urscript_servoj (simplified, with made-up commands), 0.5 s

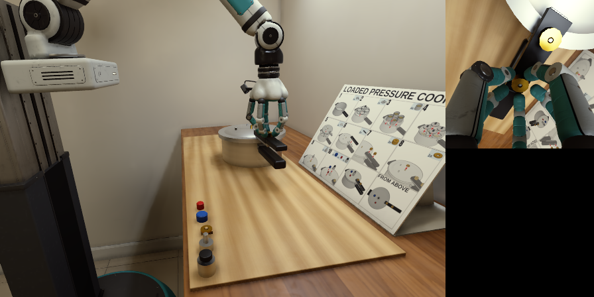R joints 14 48 92 0 40 13, 627 -138 153, 0 0 -100, 90 -44 1, 31, tips 0 -24 147, 22 -7 146, 14 19 147, -14 19 147, -23 -8 147. Torso joints 862. Base. Camera 375 -828 328, 16 94 -30, 98 -18 -4
servoj([0.2396, 0.8340, 1.5979, -0.0020, 0.7026, 0.2206])
rq_move(204)
set_thumb([0.000, -0.024, 0.147])
set_index([0.022, -0.007, 0.146])
set_middle([0.014, 0.019, 0.147])
set_ring([-0.014, 0.019, 0.147])
set_little([-0.023, -0.008, 0.147])
set_torso([0.862])
set_base([0.000, 0.000, 0.0000])

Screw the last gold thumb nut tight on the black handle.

servoj([0.2387, 0.8367, 1.5930, -0.0013, 0.7080, -0.8288])
set_thumb([0.000, -0.023, 0.147])
set_middle([0.014, 0.019, 0.146])
set_ring([-0.014, 0.018, 0.147])
set_little([-0.023, -0.007, 0.147])
